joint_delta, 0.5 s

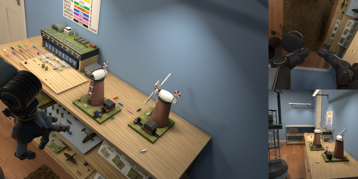R joints 25 40 36 76 -15 71 -80, 791 -13 396, 1 13 -99, 2 99 13, 18, tips 0 -21 176, 30 124 157, 0 20 178, -30 121 160. Torso joints 578. Base. Camera 1221 -420 1106, -26 77 -58, 88 43 18

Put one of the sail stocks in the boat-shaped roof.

R505498501502502499496501t500499500i500500500m500501500r500504496 B353499502
